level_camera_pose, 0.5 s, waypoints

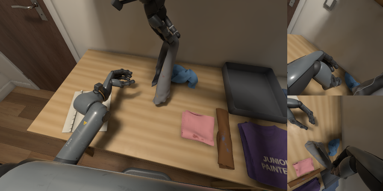R 88 254 401, 63 58 -52, 6 64 77, 0, tips 16 40 124, 24 51 125, 6 50 126, -13 48 121. L -61 446 409, 91 26 32, 34 -1 -94, 28, tips 17 -24 124, 26 -69 125, 6 -69 125, -15 -69 121. Base. Head 8 55. Camera 581, 0 82 57, 100 0 0
R522563350563558448506564577000t500500500i500500500m500500500r500500500 L485612352591526532534499406028t500500500i500500500m500500500r500500500 B500500500 E500500

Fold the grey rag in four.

R522564350563558448506564577000t502515495i499491497m500493496
